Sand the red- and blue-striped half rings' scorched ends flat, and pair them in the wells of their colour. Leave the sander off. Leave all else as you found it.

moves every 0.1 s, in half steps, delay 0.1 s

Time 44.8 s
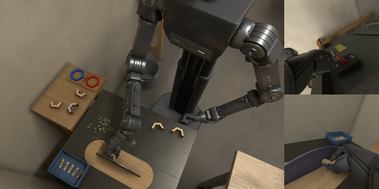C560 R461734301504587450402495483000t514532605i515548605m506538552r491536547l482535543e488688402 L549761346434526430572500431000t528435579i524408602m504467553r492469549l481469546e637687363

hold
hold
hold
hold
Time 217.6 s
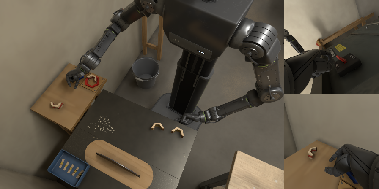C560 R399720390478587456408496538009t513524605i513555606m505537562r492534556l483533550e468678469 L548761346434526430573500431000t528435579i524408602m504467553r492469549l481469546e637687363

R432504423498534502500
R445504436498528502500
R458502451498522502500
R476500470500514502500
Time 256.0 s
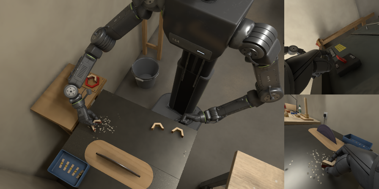C560 R434734346550587497502495400009t512524605i513554606m506538557r492535551l481534546e449669425 L548761346434526430572500431000t528435579i524408602m504467553r492469549l481469546e637687363

Rm500501503r500500502l500500501
Rm500501503r500500502l500500501
Rl501500501
Rr500500502
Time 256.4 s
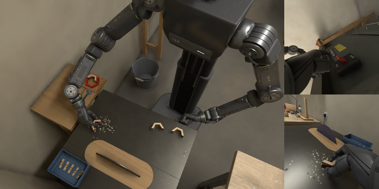C560 R434734346550587497502495400010t512524604i512555606m506537561r492535553l481534548e449669425 L548761346434526430572500431000t528435579i524408602m504467553r492469549l481469546e637687363

hold
Rm500500501r500500501
Rr500499501l500499501
R502484500
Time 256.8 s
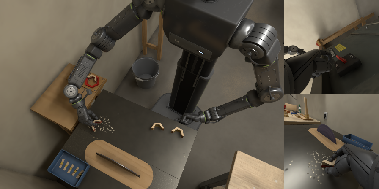C560 R434734346550587497502495400010t512524604i512555606m506537562r492535554l482534549e449669425 L548761346434526430572500431000t528435579i524408602m504467553r492469549l481469546e637687363

R502464500500502502500
R493450488501516508500
R484448475501534516500
R477456462502550524500
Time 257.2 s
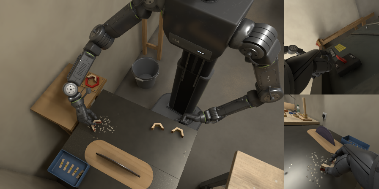C560 R433729345548588495498496400010t512524604i512555606m506537562r492534555l482533550e448668428 L548761346434526430572500431000t528435579i524408602m504467553r492469549l481469546e637687363

R474468454502560528500
R479476456504562530500
R485480461506564528500
R496482470508564527500
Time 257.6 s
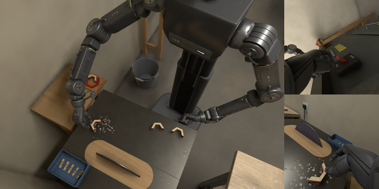C560 R428724338530594486467497406010t512524604i512555606m506537562r492534555l482533550e445663433 L548761346434526430572500431000t528435579i524408602m504467553r492469549l481469546e637687363

R505482482510564527500e506510494
R512482493514566527500e515522489
R516482505516566527500
R521484512520568525500
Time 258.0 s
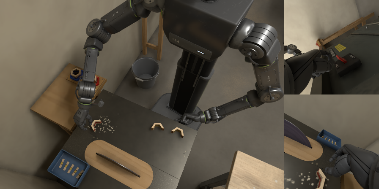C560 R428722335511598486437496423010t512524604i512555606m506537562r492534555l482533550e445663433 L548761346434526430573500431000t528435579i524408602m504467553r492469549l481469546e637687363

R525484516522566522500
R521488514517554517500
R515492511
hold
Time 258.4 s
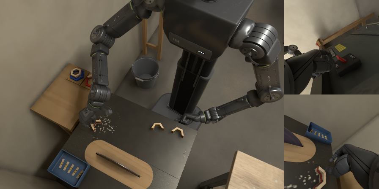C560 R431720337496600495415494448010t512524604i512555606m506537562r492534555l482533550e448668428 L548761346434526430572500431000t528435579i524408602m504467553r492469549l481469546e637687363

hold
hold
R500500502502500500500
hold
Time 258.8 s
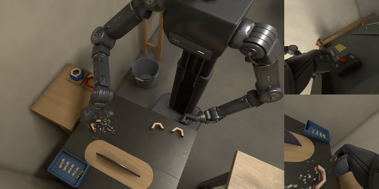C560 R432720338495600496413494451010t512524604i512555606m506537562r492534555l482533550e449669427 L548761346434526430572500431000t528435579i524408602m504467553r492469549l481469546e637687363

hold
hold
hold
hold
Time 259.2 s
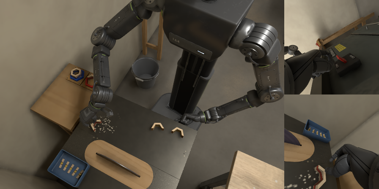C560 R432720338495600497413494451010t512524604i512555606m506537562r492534555l482533550e449669426 L548761346434526430572500431000t528435579i524408602m504467553r492469549l481469546e637687363

L491500483
L483500465
L476500452
L477502456
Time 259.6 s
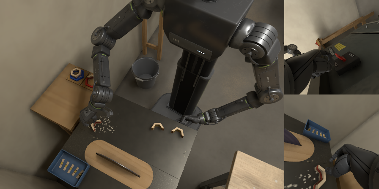C560 R432720338495600497413494451010t512524604i512555606m506537562r492534555l482533550e449669426 L547761343434526430572500431000t528435579i524408602m504467553r492469549l481469546e636687362

L484510469
L493522485
L497534492
L498542498
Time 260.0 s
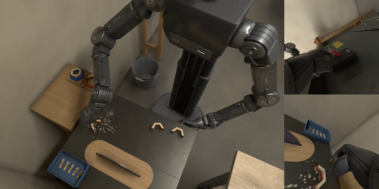C560 R432720338495600497413494451010t512524604i512555606m506537562r492534555l482533550e449669426 L544763338433526430572500431000t528435579i524408602m504467553r492469549l481469546e632689359

L500540502
L502534502500500500500i501499499
L502524502
L502514504
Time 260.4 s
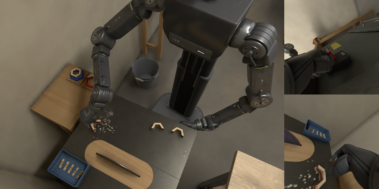C560 R432720338495600497413494451010t512524604i512555606m506537562r492534555l482533550e449669426 L544769338433526430572501431000t528435579i522407602m504467553r492469549l481469546e627691359

L509506517i502501500
L519502535
L528502554i500501501
L533502566
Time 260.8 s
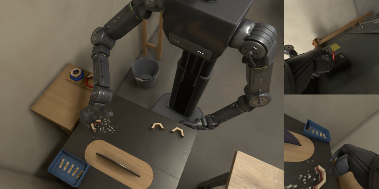C560 R432720338495600497413494451010t512524604i512555606m506537562r492534555l482533550e449669426 L545771341433526430572500431000t528435579i525408602m504467553r492469549l481469546e626692361

L533502564
L526500554
L517498535
hold
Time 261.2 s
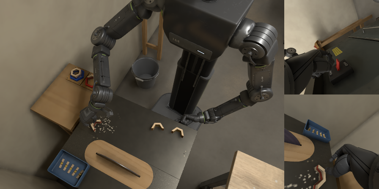C560 R432720338495600497413494451010t512524604i512555606m506537562r492534555l482533550e449669426 L550771350433526430573500431000t528435579i524408602m504467553r492469549l481469546e629691366

L504500506
hold
L502500502
hold
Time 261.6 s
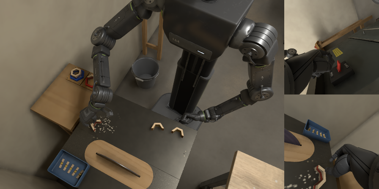C560 R432720338495600497413494451010t512524604i512555606m506537562r492534555l482533550e449669426 L551771352433526430572500431000t528435579i524408602m504467553r492469549l481469546e630691368

hold
hold
hold
R500516502
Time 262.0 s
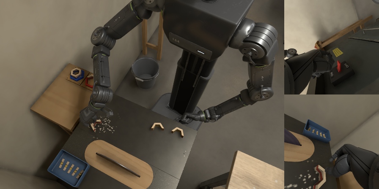C560 R432720338495600497413494451010t512524604i512555606m506537562r492534555l482533550e449669426 L551771352433526430572500431000t528435579i524408602m504467553r492469549l481469546e630691368

R500534502500498500500
R500554502
R500560502500496500500
R500558502
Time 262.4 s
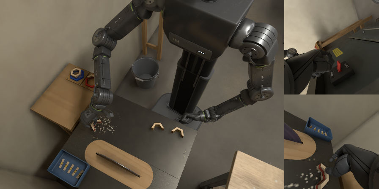C560 R431726338495600497414494450010t512524604i512555606m506537562r492534555l482533550e451670426 L551771352433526430572500431000t528435579i524408602m504467553r492469549l481469546e630691368

R502548502
R502530502
hold
hold
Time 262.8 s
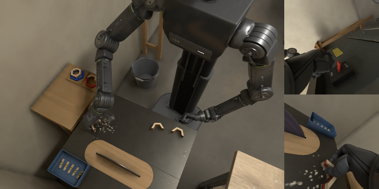C560 R431733338495600497414495449010t512524604i512555606m506537562r492534555l482533550e453673425 L551771352433526430572500431000t528435579i524408602m504467553r492469549l481469546e630691368

hold
hold
hold
hold
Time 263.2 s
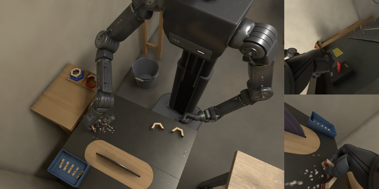C560 R431733338495600497414495449010t512524604i512555606m506537562r492534555l482533550e453673425 L551771352433526430572500431000t528435579i524408602m504467553r492469549l481469546e630691368

hold
hold
hold
hold
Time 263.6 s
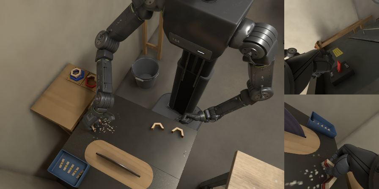C560 R431733338495600497414495449010t512524604i512555606m506537562r492534555l482533550e453673425 L551771352433526430572500431000t528435579i524408602m504467553r492469549l481469546e630691368

hold
Rt500504500i500495500
Rt500505500i501494500
Rt500505500i501494500
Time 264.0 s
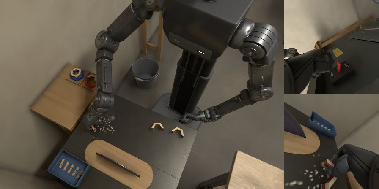C560 R431733338495600497414495449007t512525605i513553606m506537562r492534555l482533550e453673425 L551771352433526430572500431000t528435579i524408602m504467553r492469549l481469546e630691368

Rt500505500i501493500
Rt500505500i501494500
Rt500503500i500494499
Rt501504498i501494497
